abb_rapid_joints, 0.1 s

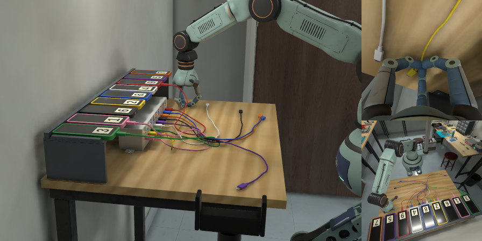R joints 27 52 59 2 58 -30, 556 -312 0, 1 -5 -100, 100 4 0, 0, tips 0 -8 133, 7 4 133, -6 5 134. Torso joints 198. Base. Camera 321 1302 474, 15 -94 -31, -99 -16 1
MoveAbsJ [27.1,51.6,59.1,2.5,58.4,-30.4], vmax, fine, tool0;
g_MoveTo 0.0;
Set_thumb [0.0,-7.7,133.2];
Set_index [7.1,3.7,133.0];
Set_middle [-5.8,4.7,133.6];
Set_torso [197.7];
Set_base [0.0,0.0,0.0];

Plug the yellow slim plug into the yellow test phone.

MoveAbsJ [27.1,51.9,58.9,2.4,58.3,-30.4], vmax, fine, tool0;
g_MoveTo 14.3;
Set_thumb [0.0,10.0,118.7];
Set_index [-14.2,-8.7,111.5];
Set_middle [16.8,-9.7,110.1];
